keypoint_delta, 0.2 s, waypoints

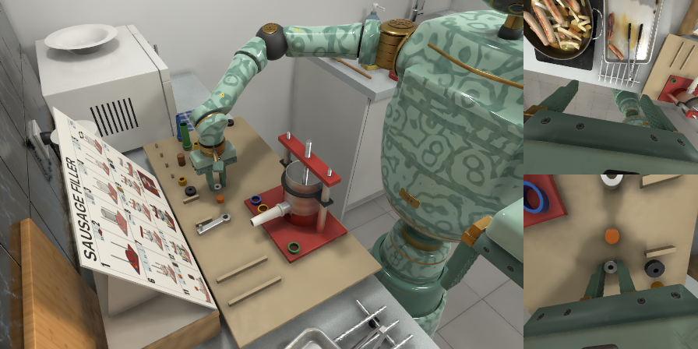R -130 655 685, 0 100 0, -87 0 -49, 23. L 225 318 138, 0 100 0, -48 0 87, 110. Base. Camera 730, -1 67 74, 100 1 0

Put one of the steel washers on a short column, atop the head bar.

R500490500480499489519499510 L500500500 B500500500
